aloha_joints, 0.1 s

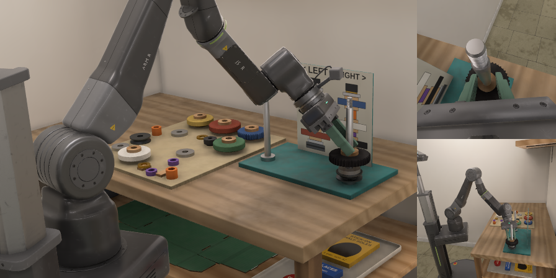R joints 28 45 93 -64 38 -69, 510 -414 97, 2 -64 -76, -100 -3 0, 34. Torso joints 471. Base. Camera -926 -705 617, 87 38 -32, 38 -92 -6
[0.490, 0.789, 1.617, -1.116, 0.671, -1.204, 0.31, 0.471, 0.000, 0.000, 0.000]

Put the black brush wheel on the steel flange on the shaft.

[0.491, 0.801, 1.623, -1.138, 0.663, -1.178, 0.44, 0.471, 0.000, 0.000, 0.000]
